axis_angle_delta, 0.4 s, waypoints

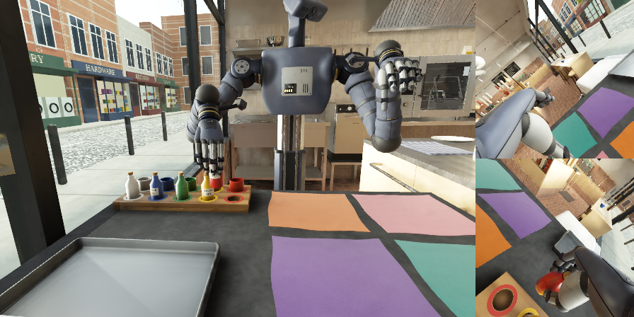R 545 -256 144, 0 0 -100, 97 25 0, 32, tips 15 24 124, 21 70 126, 4 71 125, -12 65 122, -28 66 109. L 510 191 322, 41 -9 -91, -89 19 -42, 96, tips 15 12 123, 21 -106 124, 4 -106 125, -13 -107 122, -28 -104 102. Base. Camera 1192 -116 325, -97 -12 -23, -12 99 -2

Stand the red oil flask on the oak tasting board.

right position: -5.4 3.4 -1.5; rotation: 0.09 0.08 0.99 6.0; gripper: 1.7; thumb: 0.0 0.5 -0.1; index: 0.0 -0.4 -0.1; middle: 0.0 -0.2 -0.1; ring: 0.0 0.0 0.0; little: 0.0 0.1 0.0
left position: -0.1 -0.1 0.0
